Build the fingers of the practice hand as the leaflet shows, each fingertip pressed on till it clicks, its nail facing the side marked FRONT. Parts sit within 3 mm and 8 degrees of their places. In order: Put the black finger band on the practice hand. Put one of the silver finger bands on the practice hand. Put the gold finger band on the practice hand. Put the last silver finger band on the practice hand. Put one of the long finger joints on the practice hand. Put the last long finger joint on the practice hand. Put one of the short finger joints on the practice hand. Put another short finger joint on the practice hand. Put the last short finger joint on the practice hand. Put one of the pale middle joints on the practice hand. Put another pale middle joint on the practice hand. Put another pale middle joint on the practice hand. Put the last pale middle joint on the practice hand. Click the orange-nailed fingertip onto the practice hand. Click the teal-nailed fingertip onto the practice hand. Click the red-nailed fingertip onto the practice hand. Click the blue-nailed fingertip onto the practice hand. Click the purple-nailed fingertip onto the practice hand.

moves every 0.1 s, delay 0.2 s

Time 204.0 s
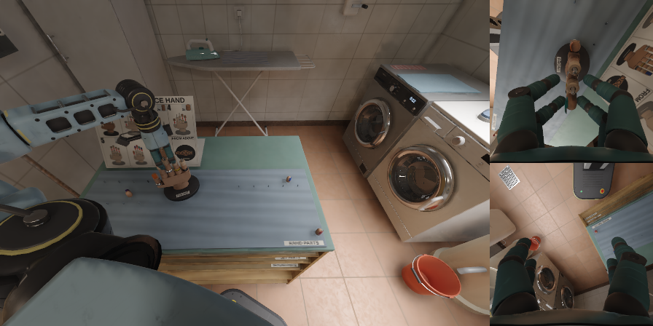C549 R588543262500600499412500547112t519434631i519566631m481566631r481434631e600501188 L435608347500600499453501588033t519525631i519476631m481483629r481517630e389547287 E529549

L512464494500501500500t500499500m500499500r500501500
L524471490500502500500m500495501r500505501
L541485484500503500500i500501500m500494502r500506501
L555499479500504500500m500494502
L565510475500506500500r500504501
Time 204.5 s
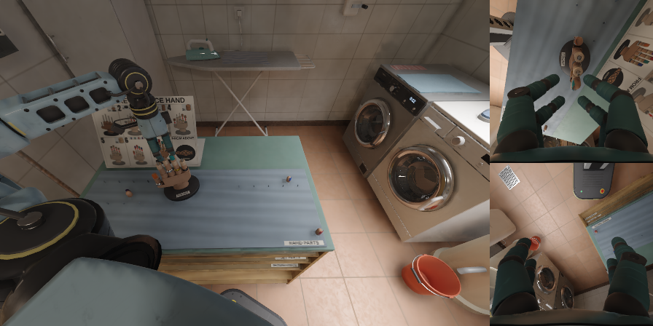C549 R588543262500600500412500547112t519434631i519566631m481566631r481434631e600501188 L441597345500600500455500589033t519524631i519475631m481480630r481520630e390548289 E529549

L571517473499507500500
L573520472499508499500
L574522471500508499500m500499500e538519545
L573523471500508499500e544520544
L573523471500509499500e552520543
